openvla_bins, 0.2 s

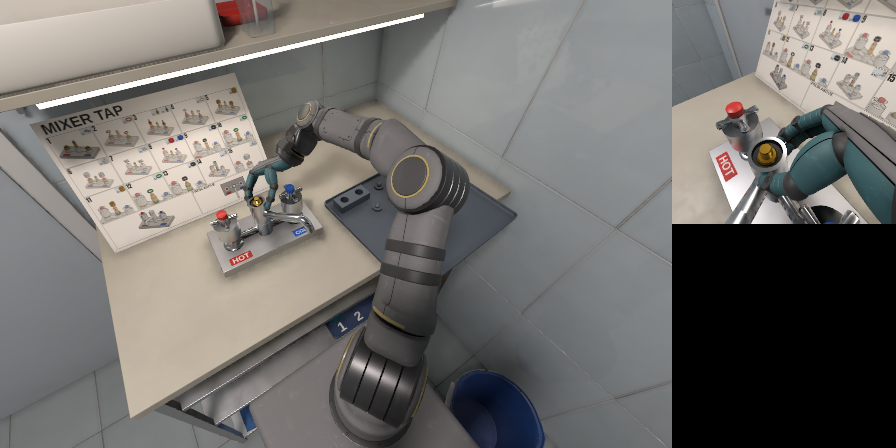R -170 -47 673, -16 98 9, -89 -18 43, 30, tips 13 17 104, 21 59 105, 6 59 106. Base. Head -34 50. Camera 592, 0 -64 -77

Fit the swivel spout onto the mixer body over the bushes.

128 128 128 128 128 128 52 122 102 138 130 140 132 129 140 133 128 128 128 128 128
